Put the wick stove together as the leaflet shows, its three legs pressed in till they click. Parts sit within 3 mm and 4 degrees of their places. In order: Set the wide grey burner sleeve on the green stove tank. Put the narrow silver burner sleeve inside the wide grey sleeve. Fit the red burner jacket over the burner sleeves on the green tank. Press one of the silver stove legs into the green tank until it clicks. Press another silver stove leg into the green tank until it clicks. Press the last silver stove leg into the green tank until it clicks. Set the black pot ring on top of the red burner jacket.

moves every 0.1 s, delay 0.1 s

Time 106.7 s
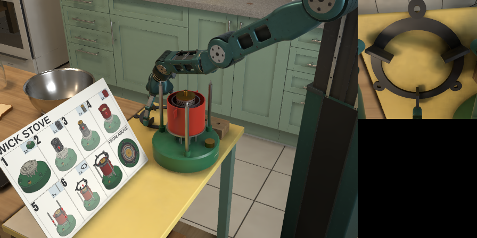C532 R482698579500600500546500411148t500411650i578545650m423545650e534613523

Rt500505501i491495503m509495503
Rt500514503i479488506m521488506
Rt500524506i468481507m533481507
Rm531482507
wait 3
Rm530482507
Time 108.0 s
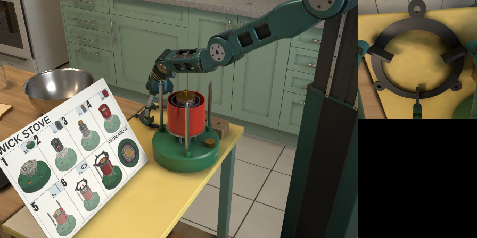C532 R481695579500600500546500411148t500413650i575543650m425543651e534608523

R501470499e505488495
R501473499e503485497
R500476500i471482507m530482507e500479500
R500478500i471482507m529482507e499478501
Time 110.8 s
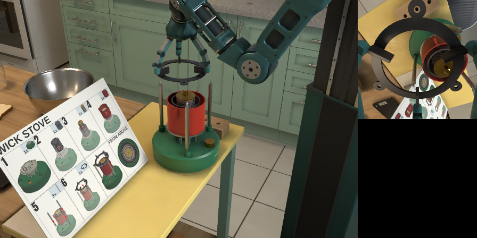C532 R502631535499600501506501400148t500413650i575543650m425543651e552613491

R506499466499503499500i473480507m528480507
R503499482499502499500i473480507m527480507
Ri473480507m527479507
Ri473480507m527479507
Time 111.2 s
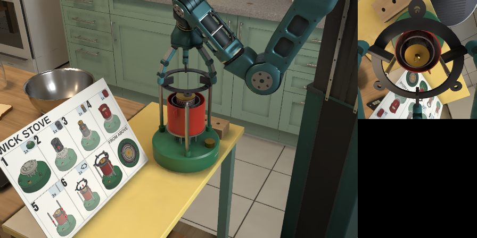C532 R505631522500600500501500400148t500413650i575543650m425543651e554614487

R499499500i473480507m527479507
Ri473480507m527479507
R500504500i473480507m527479507
R500512500i473480507m527479507
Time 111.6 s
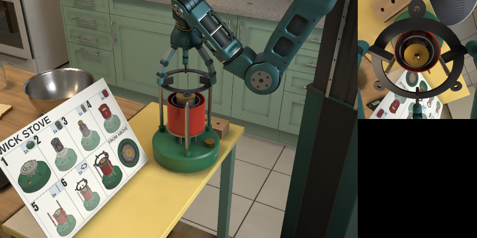C532 R504631522500600500501500400148t500413650i575543650m425543651e554614487

R500516500i474480507m527479507
R500516501i474480507m527479507
R500513501i474480507m527479507
R500508500i474479507m527479507
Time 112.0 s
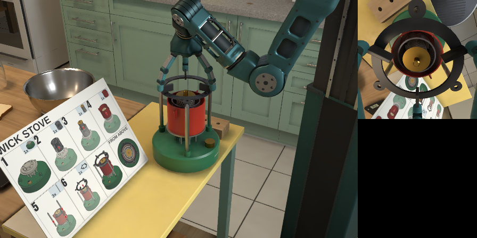C532 R504639523500600500501500400148t500413650i575543650m425543651e558615486

R500504499i474479507m527479507
Ri474479507m527479507
Ri474479507m526479507
R500500500i474479507m526479507
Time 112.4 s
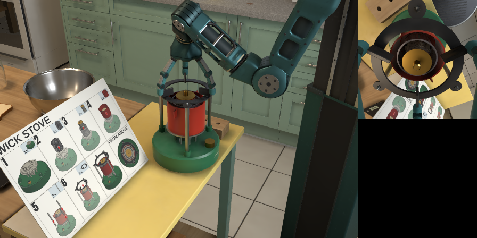C532 R504640523500600500501500400148t500413650i575543650m425543651e558616485

R500501500t500522506i476482507m524482507
R500500500t500510503i490492504m510491504
Rt500499500i501500500m500500501
Rt500499500i501501499m499500500
R500499500t500499500i501501499m499501500
Rt500499500i501501499m499501500
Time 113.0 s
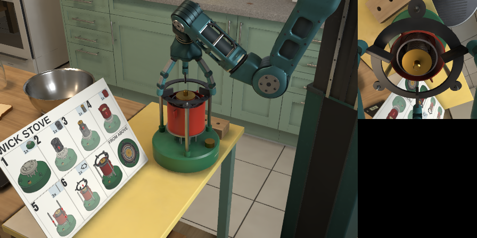C532 R504640523500600500501500400148t500410650i577545649m423544650e558616485

Rt500497498i503502497m497501498
R500493500t500491494i510506493m492504494
R500483500t500488491i514508490m490506491
R500476500500495500500t500492494i511506493
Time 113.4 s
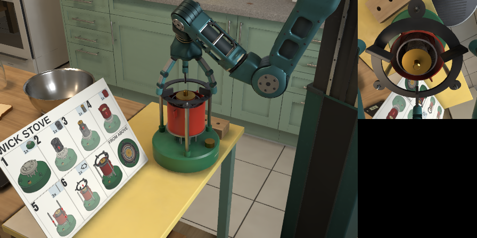C532 R504638523500600500501500400148t500405646i582548645m419547647e556615486

R500473500500487500500i505503496m495503496
R500471500500478500500i499500500
R500469500500471500500i497498502
R501473500500472499500
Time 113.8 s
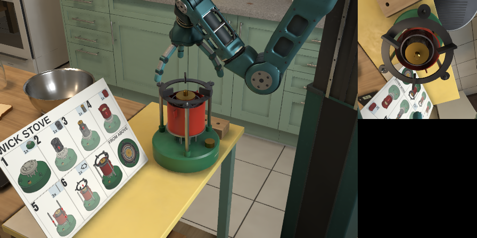C532 R504625523500600500526500403148t500399642i589552640m412551642e553613488

R501480500500479499500m501500500
R500488500500488500500
hold
R500499500500499500500
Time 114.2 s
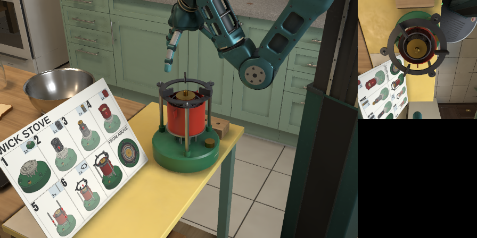C532 R504618523500600500551500414148t500399642i587550642m413550642e551612491

hold
hold
hold
hold
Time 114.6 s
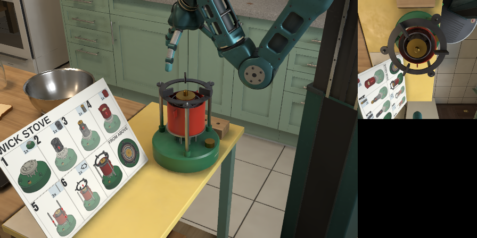C532 R505618523500600501551500414148t500399642i587550642m413550642e551612491

hold
hold
hold
R500500500
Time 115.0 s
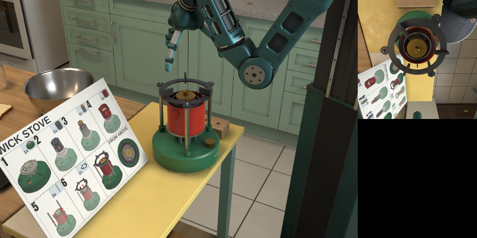C532 R504618523500600500551500414148t500399642i587550642m413550642e551612491

hold
hold
hold
hold
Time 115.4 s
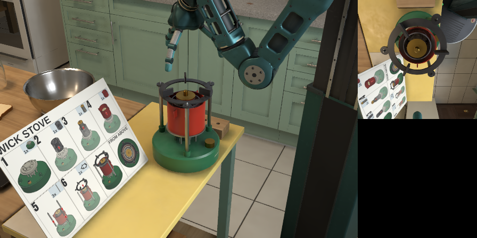C532 R504618523500600500551500414148t500399642i587550642m413550642e551612491

done
